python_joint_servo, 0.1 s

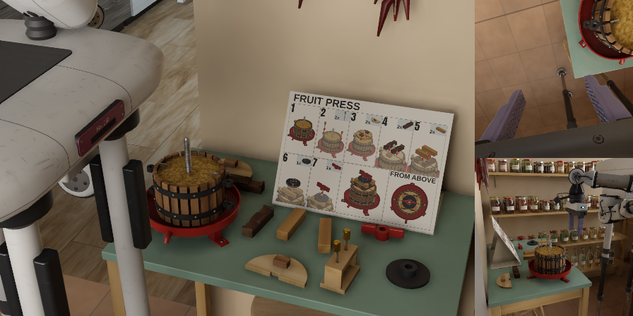R joints -97 111 66 127 58 96 145, 535 149 327, -1 0 -100, -1 -100 0, 74. Torso joints 634. Base. Camera -825 -750 1113, 80 32 -51, 36 -93 -3
arm.servo_j([-1.697, 1.937, 1.143, 2.213, 1.020, 1.676, 2.527])
arm.gripper.move(0.074)
torso.move(0.634)
base.move(0.000, 0.000, 0.000)

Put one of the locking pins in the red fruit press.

arm.servo_j([-1.486, 1.929, 1.207, 2.178, 1.072, 1.646, 2.388])
arm.gripper.move(0.042)
